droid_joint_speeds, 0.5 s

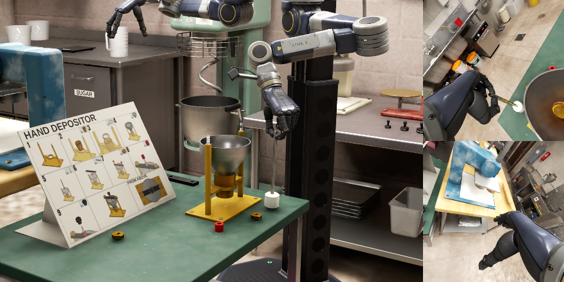R joints 61 95 -61 108 77 -90 45, 483 -238 1197, 0 0 -100, 100 0 0, 96, tips 15 -12 123, 21 106 124, 4 106 125, -13 107 122, -28 104 102. L joints 90 85 -105 114 47 -97 120, 332 476 977, 0 0 -100, 3 -100 0, 0, tips 18 -34 106, 19 -55 108, 6 -43 65, -9 -41 57, -21 -40 52. Torso joints 642. Base. Camera 1233 1873 1419, -44 -86 -26, -89 45 0

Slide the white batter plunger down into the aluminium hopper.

[0.00, 0.01, 0.01, -0.01, 0.01, -0.01, 0.00, 0.00, 0.000, 0.000, 0.000, 0.000, 0.000, 0.000, 0.000, 0.000, 0.000, 0.000, 0.000, 0.000, 0.000, 0.000, 0.000, 0.07, 0.24, 0.32, 0.12, 0.28, -0.09, -0.22, 1.00, 0.000, 0.000, 0.000, 0.000, 0.000, 0.000, 0.000, -0.004, -0.002, -0.002, -0.001, -0.001, -0.001, -0.002, -0.002, -0.004, 0.000, 0.000, 0.000]
